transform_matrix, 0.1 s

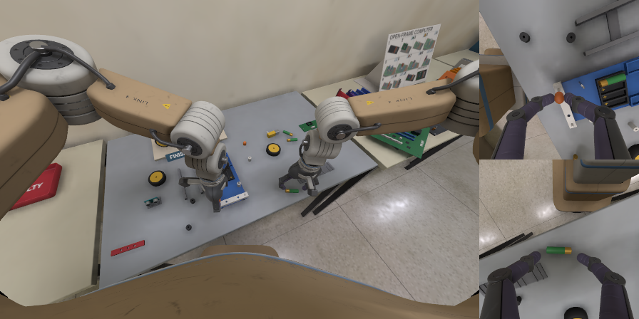R 351 -197 841, 0 0 -100, 3 100 0, 58, tips 0 -38 146, 0 37 146. L 292 68 873, 0 1 -100, 100 7 0, 13, tips 0 15 144, 0 -14 144. Base. Head 0 54. Camera 94 -1 1374, 58 0 -81, 0 -100 0
right matrix: -0.999 0.033 0.004 0.351 0.033 0.999 0.001 -0.197 -0.004 0.001 -1.000 0.841; gripper: 0.058; thumb: 0.000 -0.038 0.146; index: 0.000 0.037 0.146
left matrix: -0.072 0.997 -0.003 0.292 0.997 0.072 0.006 0.068 0.006 -0.002 -1.000 0.873; gripper: 0.013; thumb: 0.000 0.015 0.144; index: 0.000 -0.014 0.144
base: 0.000 0.000 0.000
head: -0.001 0.948

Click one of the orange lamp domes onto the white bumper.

right matrix: -0.999 0.033 0.004 0.351 0.033 0.999 0.000 -0.197 -0.004 0.000 -1.000 0.841; gripper: 0.059; thumb: 0.000 -0.037 0.146
left matrix: -0.072 0.997 -0.003 0.292 0.997 0.072 0.006 0.068 0.006 -0.003 -1.000 0.872; gripper: 0.000; thumb: 0.000 0.008 0.142; index: 0.000 -0.002 0.140
head: 0.001 0.948
